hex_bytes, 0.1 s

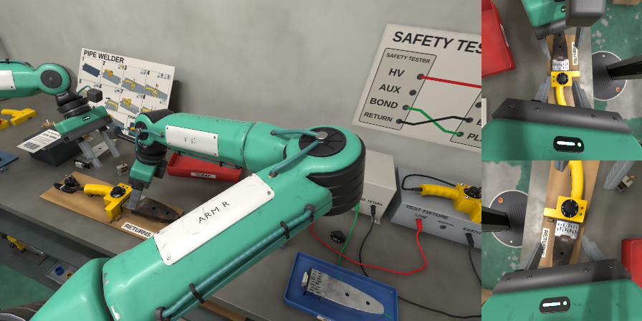R -235 505 501, -35 94 0, 2 0 100, 80. L -322 440 549, 43 86 -27, -53 0 -85, 44. Camera 599, 3 62 79, 100 -6 0

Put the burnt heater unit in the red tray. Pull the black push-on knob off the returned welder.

83F81C83477886992445D7EA8298648648667739A5
